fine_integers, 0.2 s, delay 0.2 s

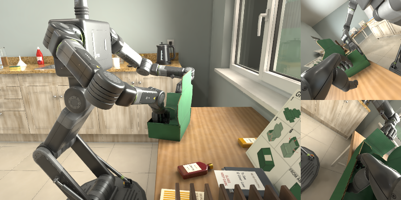R 347 -8 777, 0 1 -100, 8 100 1, 63, tips 16 8 124, 20 86 125, 4 85 124, -12 86 122, -27 89 109. L 432 227 856, -8 -48 -87, 15 86 -49, 46, tips 15 -16 124, 21 -77 126, 4 -78 125, -13 -78 121, -28 -79 109. Base. Camera 525 -955 1216, -21 93 -29, 98 21 -3
34655,-798,77657,1192,31390,149,6297,1628,751,12400,1959,8617,12537,415,8479,12440,-1217,8604,12170,-2745,8866,10888,43180,22697,85601,-2521,-29907,7742,4568,1498,-1647,12440,2135,-7676,12565,382,-7754,12476,-1269,-7771,12132,-2765,-7912,10944,0,0,0

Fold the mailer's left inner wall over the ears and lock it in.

34326,-1132,76711,1076,31461,-162,6128,1472,894,12408,2094,8462,12532,427,8564,12513,-1214,8597,12169,-2740,8941,10882,42985,19361,87806,-2137,-30863,4197,4550,1504,-1720,12441,2131,-7616,12563,418,-7676,12468,-1272,-7809,12144,-2728,-7906,10927,-9,1,-1
